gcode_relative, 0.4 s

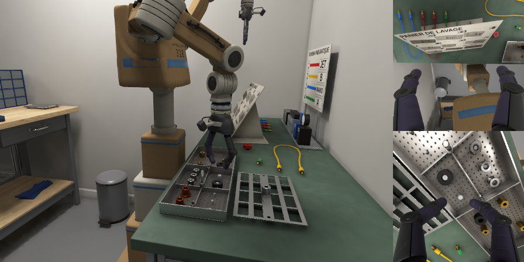R 301 -420 946, 0 0 -100, -76 66 0, 38, tips 0 -28 146, 0 27 147. L 374 167 1357, 0 0 -100, 0 -100 0, 126, tips 0 75 146, 0 -74 147. Base. Camera 340 -1101 1218, -15 96 -25, 99 16 1

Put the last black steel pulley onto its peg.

T1 G91 G1 X1.1 Y74.3 Z-0.6 A0.0 B0.1 C8.5 S38.3
T2 G91 G1 X0.4 Y0.1 Z-0.1
